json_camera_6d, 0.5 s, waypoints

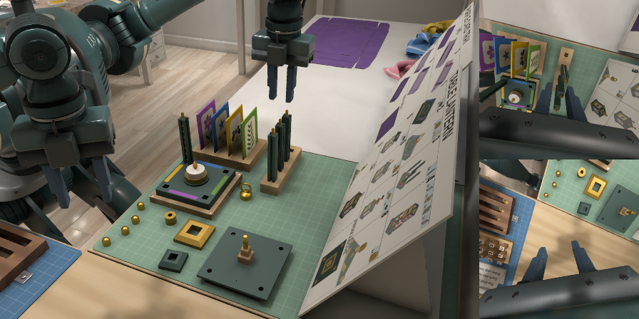R -212 48 574, 4 82 57, 98 -14 14, 45. L 84 -132 844, 2 82 57, 91 22 -35, 24. Base. Camera 563, -3 -82 -57
{"right": {"position": [-0.212, 0.048, 0.574], "rotation": [-0.196, -0.553, 0.810, 0.980, -0.141, 0.141], "gripper": 0.045}, "left": {"position": [0.084, -0.132, 0.844], "rotation": [0.414, -0.528, 0.742, 0.910, 0.220, -0.351], "gripper": 0.024}, "base": [0.000, 0.000, 0.000]}

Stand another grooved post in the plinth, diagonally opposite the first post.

{"right": {"position": [-0.212, 0.048, 0.574], "rotation": [-0.196, -0.554, 0.809, 0.980, -0.140, 0.141], "gripper": 0.045}, "left": {"position": [0.098, -0.121, 0.852], "rotation": [0.415, -0.533, 0.737, 0.909, 0.214, -0.357], "gripper": 0.024}, "base": [0.000, 0.000, 0.000]}
